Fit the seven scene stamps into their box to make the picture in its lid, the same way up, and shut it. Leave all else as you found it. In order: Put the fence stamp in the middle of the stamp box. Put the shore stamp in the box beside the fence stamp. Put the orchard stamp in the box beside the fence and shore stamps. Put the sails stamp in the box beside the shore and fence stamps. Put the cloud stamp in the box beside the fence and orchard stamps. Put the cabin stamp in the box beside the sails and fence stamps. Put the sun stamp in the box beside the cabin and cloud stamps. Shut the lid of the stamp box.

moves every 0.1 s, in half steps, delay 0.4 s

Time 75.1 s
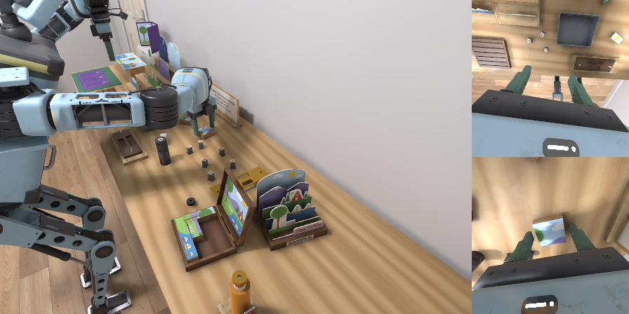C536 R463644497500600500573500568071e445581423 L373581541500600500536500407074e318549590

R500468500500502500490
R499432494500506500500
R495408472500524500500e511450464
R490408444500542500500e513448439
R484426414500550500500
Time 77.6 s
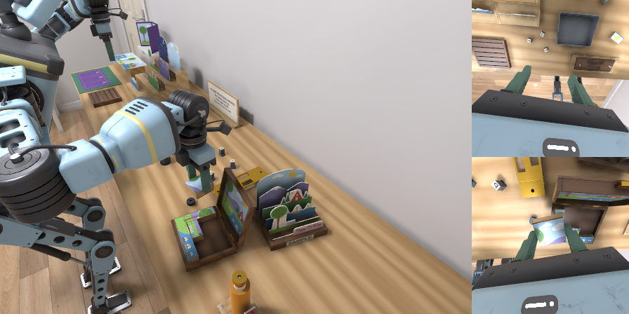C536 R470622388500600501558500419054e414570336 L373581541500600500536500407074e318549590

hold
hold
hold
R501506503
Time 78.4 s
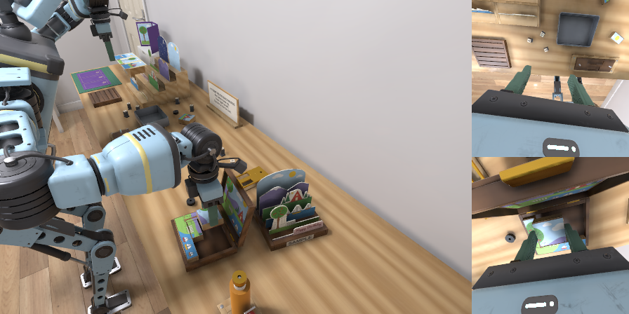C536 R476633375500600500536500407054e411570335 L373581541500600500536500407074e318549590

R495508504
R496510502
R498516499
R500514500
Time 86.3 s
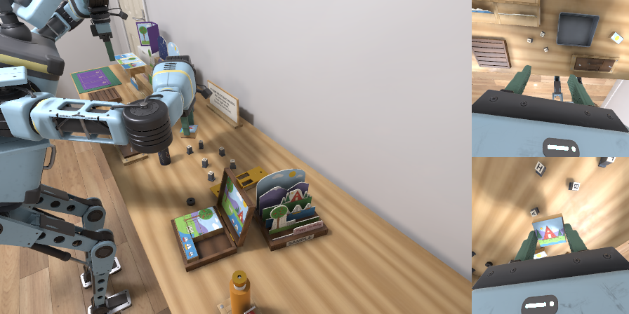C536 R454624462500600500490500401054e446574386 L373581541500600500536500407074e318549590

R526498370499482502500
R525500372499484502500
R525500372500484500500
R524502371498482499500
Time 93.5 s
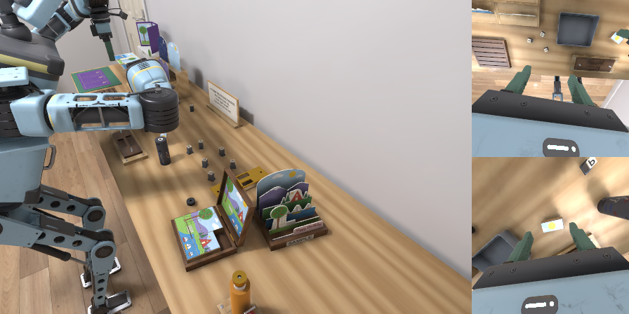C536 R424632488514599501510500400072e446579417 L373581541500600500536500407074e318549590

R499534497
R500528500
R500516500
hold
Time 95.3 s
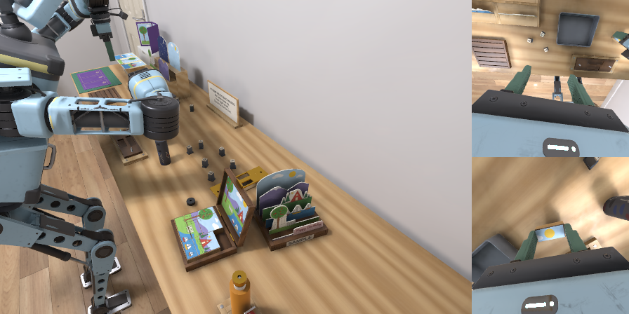C536 R424637487514599501510500401054e446582416 L373581541500600500536500407074e318549590

R551454397497494501500
R554472389500494500500e478488373
R555486388500494500500e467494368
R557494386498494499500e456498373
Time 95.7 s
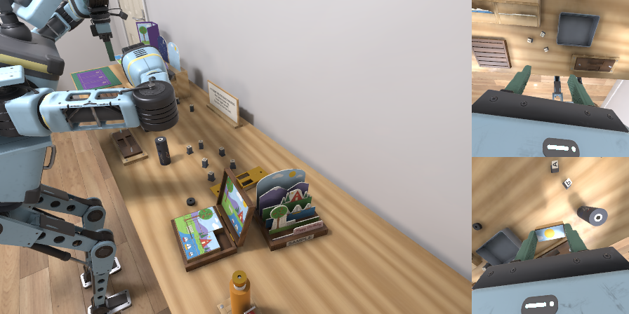C536 R429615477514599503514501401054e448570404 L373581541500600500536500407074e318549590

R557498386497494501500
R557500386499494502500
R557502386499494502500
R558500384498494499500
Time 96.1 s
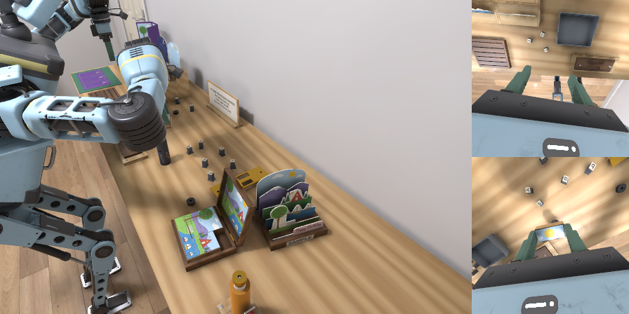C536 R440607453514599503519501402054e444568377 L373581541500600500536500407074e318549590

R557500386498494499500
R557500386498494499500
R555500388500494500500
R555502388500494500500
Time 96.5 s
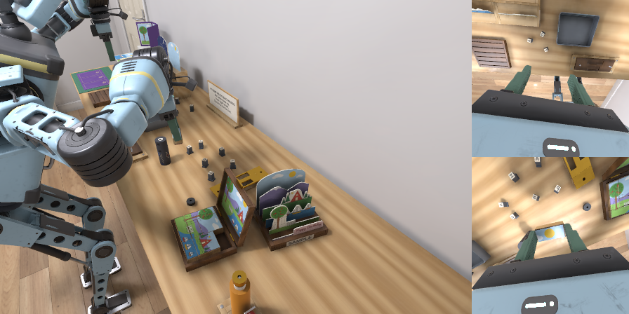C536 R452607429513599504523501403054e431569353 L373581541500600500536500407074e318549590

R557506386498494499500
R557516386498494499500
R553528391500494500500
R550550399499494502500
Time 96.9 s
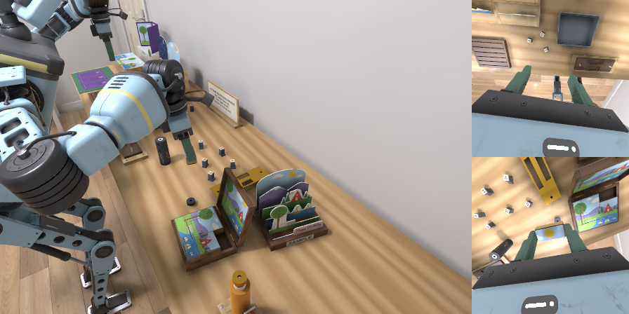C536 R464607404513599504528500404054e417569339 L373581541500600500536500407074e318549590

R545568410498494499500
R534582433498494499500e493510495 Le499500502
R521586459500494500500
R511570484
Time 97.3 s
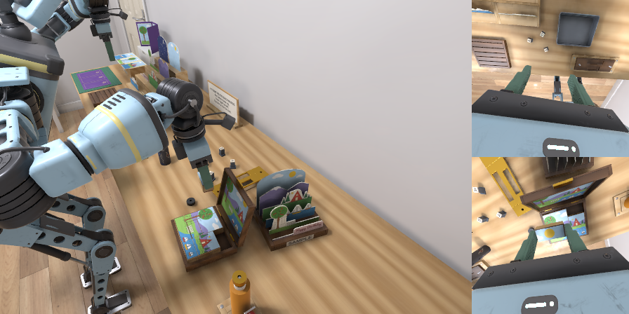C536 R476610379513599505532501405054e408568333 L373581541500600500536500407074e318549590

R502548494498498499500
R500522500
hold
hold
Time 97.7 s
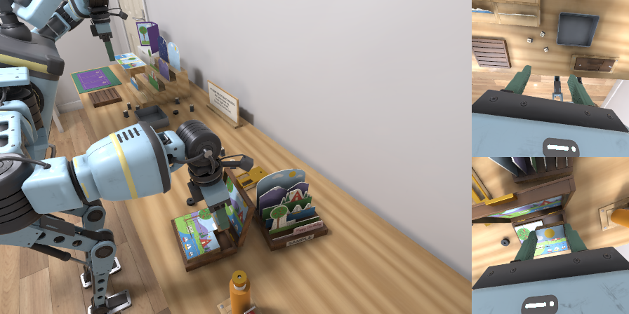C536 R484627364513599505536500407054e407569332 L373581541500600500536500407074e318549590

R500508500
R499518502
R499524502
R500522500
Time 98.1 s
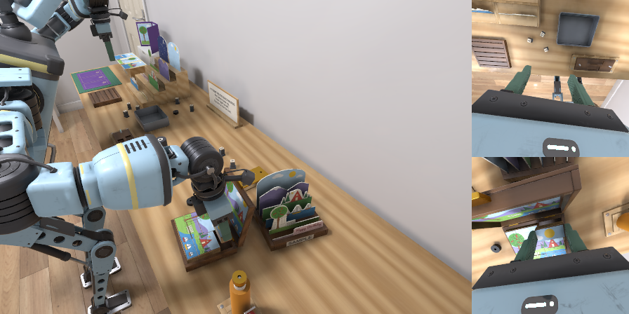C536 R484633363513599505537500407054e407569332 L373581541500600500536500407074e318549590

R498516499
R497508501
R496510502
R497514501
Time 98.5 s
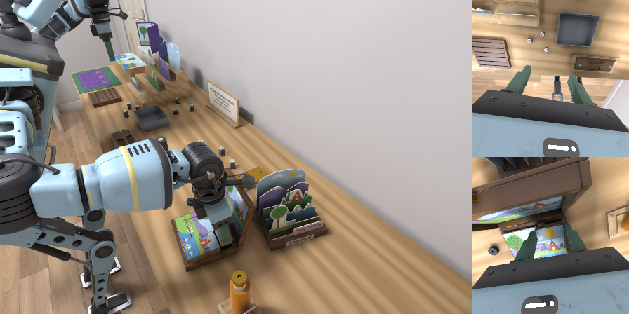C536 R484637364513599505537500407054e407570332 L373581541500600500536500407074e318549590

R500512500
R500508500
hold
R500502500
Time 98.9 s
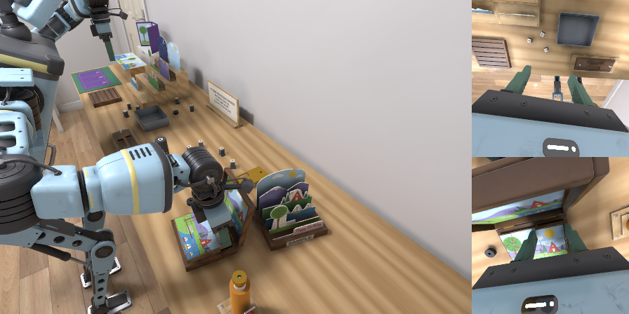C536 R484640364513599505536500407054e407570332 L373581541500600500536500407074e318549590

hold
hold
R500502500500500500510
R500502500500500500509
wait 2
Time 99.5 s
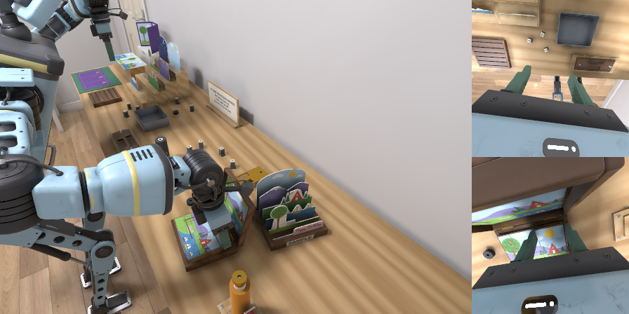C536 R484641364513599505537500407054e408570332 L373581541500600500536500407074e318549590

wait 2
R500466500
R500428500498502503496
R502396501497502508500
R502380504495500514494
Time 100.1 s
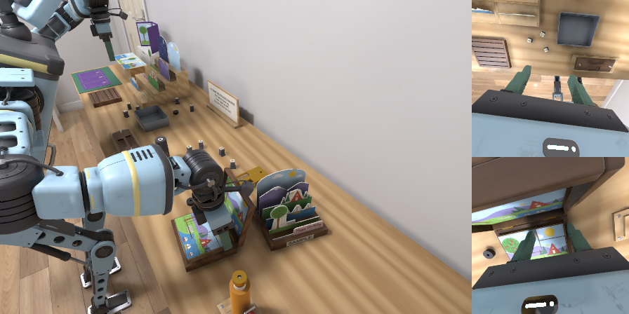C536 R484641364513599505537500407063e408570332 L373581541500600500536500407074e318549590

R506372512494500515500
R516378523494500515496
R536408547494500515500
R550448566493500514500e590490581 Le500502500
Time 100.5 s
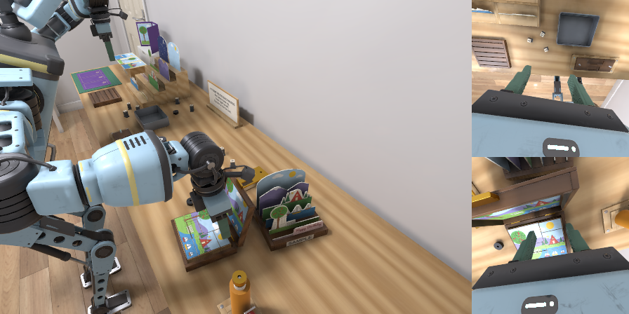C536 R484627364511599504536500407059e407569332 L373581541500600500536500407074e318549590

R547486562495500511500
R535508544497502505500
R517516521498502503500
R505508506
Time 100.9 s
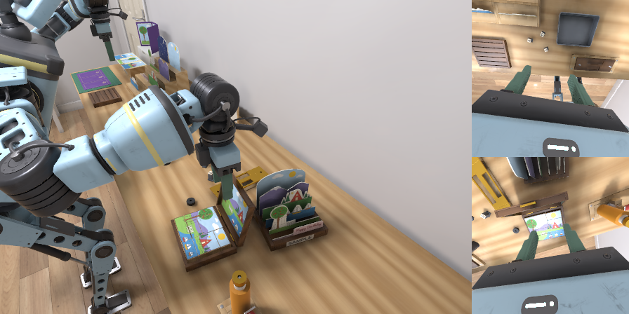C536 R487603369499600500536501407051e420569341 L373581541500600500536500407074e318549590

hold
hold
R499516502
R499530502
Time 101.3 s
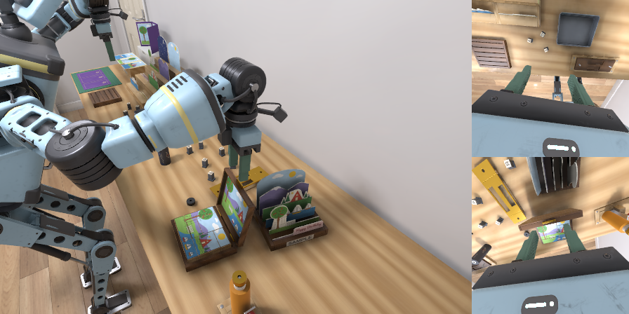C536 R495603379493600497535500407051e430568352 L373581541500600500536500407074e318549590

R497534501500498500500
R498530499
R498526499
R500520500
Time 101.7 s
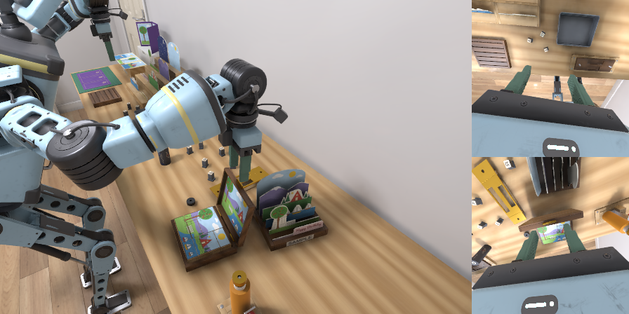C536 R495604379493600497535500407051e430568352 L373581541500600500536500407074e318549590

R500510500
R500504500
hold
R499500502500500500478
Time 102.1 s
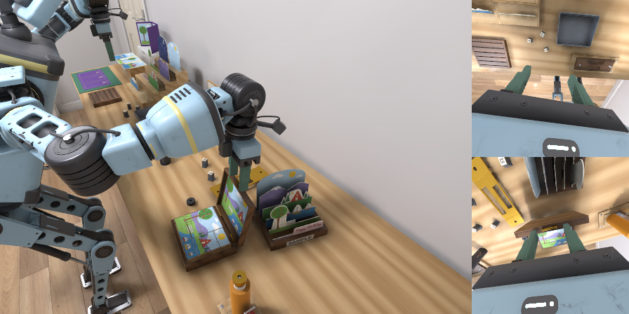C536 R495611379493600497536500407051e429570351 L373581541500600500536500407074e318549590

hold
R500500500
hold
R500500500500500500495
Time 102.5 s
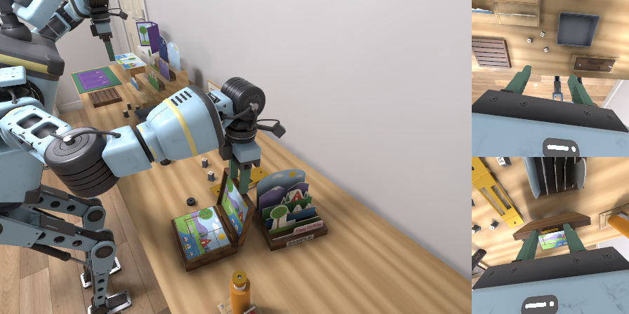C536 R495612379493600497536500407051e429570351 L373581541500600500536500407074e318549590

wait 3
R475494490503500492500
R451490479506500485500
R433494471507500483500
R431502470506500485500
R430510471506500487500
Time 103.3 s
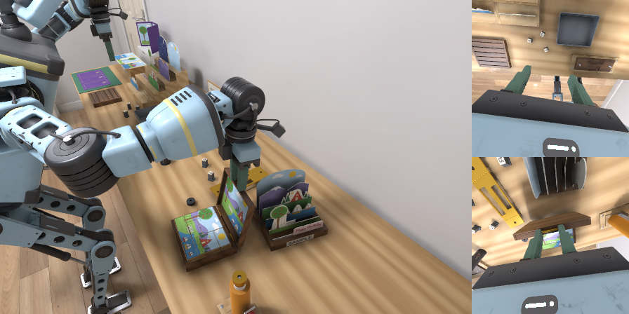C536 R495612379493600497536500407032e429570351 L373581541500600500536500407074e318549590

R432518472506500487500
R432528472505502489500
R436534473504500488500e411494460
R441542476502500489500e421502470
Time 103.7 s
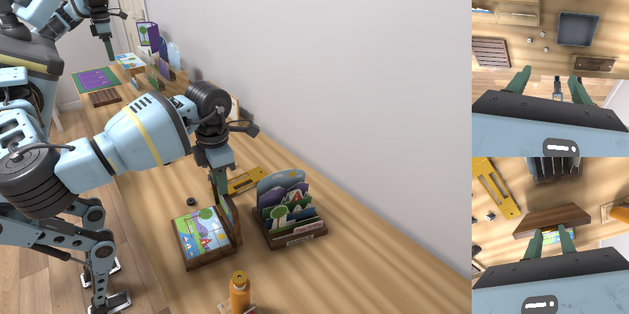C536 R482610374506600502536500407032e414569336 L373581541500600500536500407074e318549590

R445548477503500492500e428502477
R452556482503500495500
R458562483501500496500
R470556487501500496500
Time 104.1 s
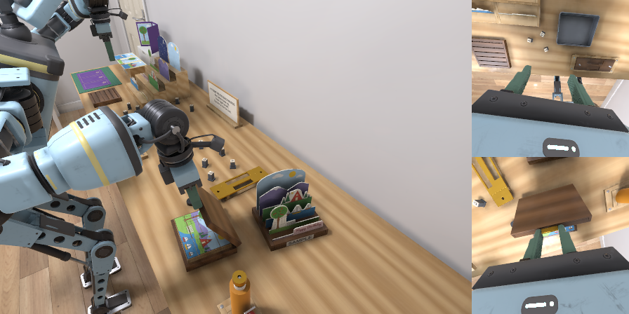C536 R468616368515599506536500407032e394567326 L373581541500600500536500407074e318549590

R478550490
R484544491501500498500
R489540495
R491538496e500504500
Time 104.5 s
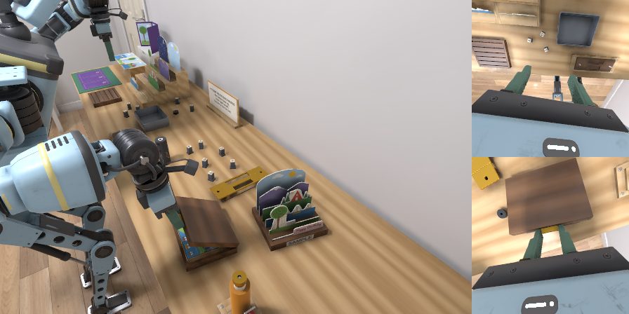C536 R457627364520598508536500407032e380566322 L373581541500600500536500407074e318549590

R492536497e498508499
R497522498e498506499
hold
R498500499
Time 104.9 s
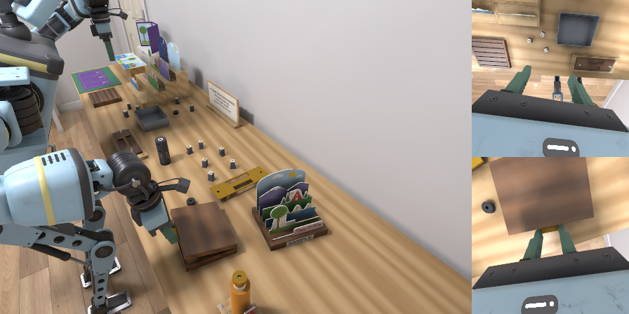C536 R454637363523597509536500407032e377565321 L373581541500600500536500407074e318549590

hold
R498500499500500500518
hold
R500500500
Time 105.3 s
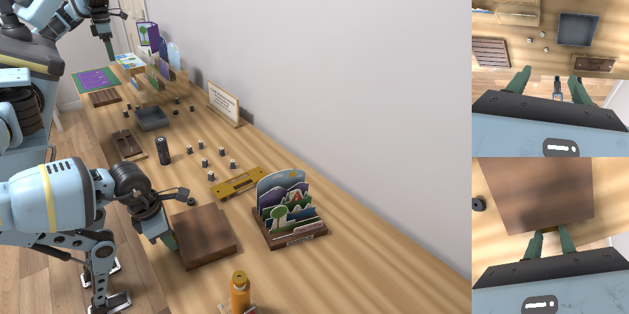C536 R453642363522597509536500407032e377567321 L373581541500600500536500407074e318549590

hold
R500496500
R498474499
R498450499500500500503
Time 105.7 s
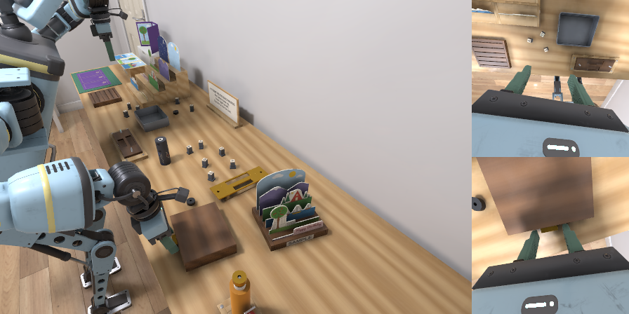C536 R452642362522597509536500407050e376567321 L373581541500600500536500407074e318549590

R496430499499500502500
R494420498497500505514
R494410498494502515500e512494501
R494406498491502523509e534496504
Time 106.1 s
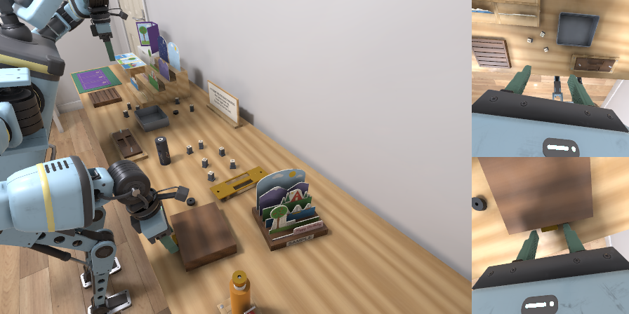C536 R452640362522597509536500407050e376566321 L373581541500600500536500407074e318549590

R496420499492500522500e542498507
R496442499493500517500
R498470499496500509500
R500492500
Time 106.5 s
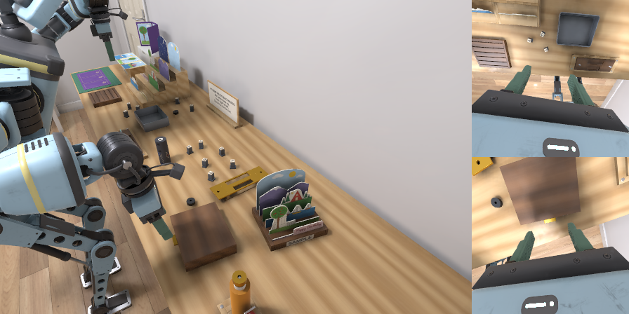C536 R451623362517598507536500407067e375564321 L373581541500600500536500407074e318549590

hold
hold
hold
hold
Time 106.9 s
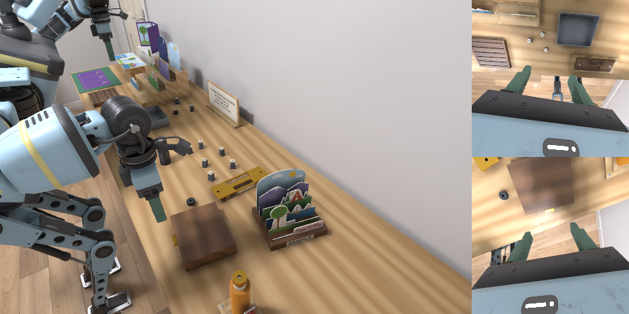C536 R450610362505600502536500407075e381564322 L373581541500600500536500407074e318549590

R501500498
hold
hold
hold
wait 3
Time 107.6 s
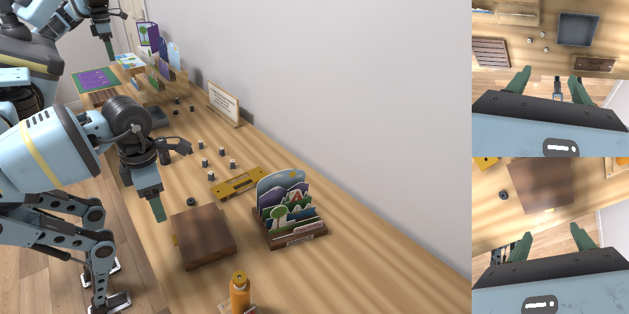C536 R450610361505600502536500407075e382564322 L373581541500600500536500407074e318549590

hold
hold
hold
hold
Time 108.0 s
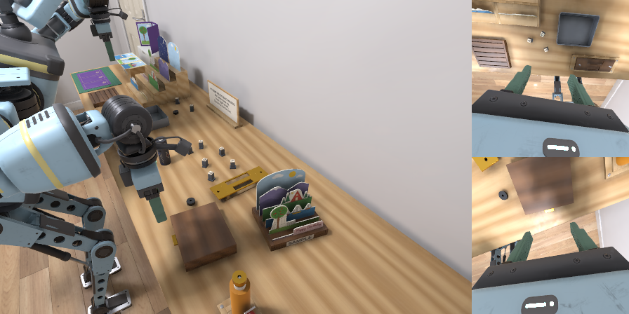C536 R450610361505600502536500407075e382564322 L373581541500600500536500407074e318549590

hold
hold
hold
hold
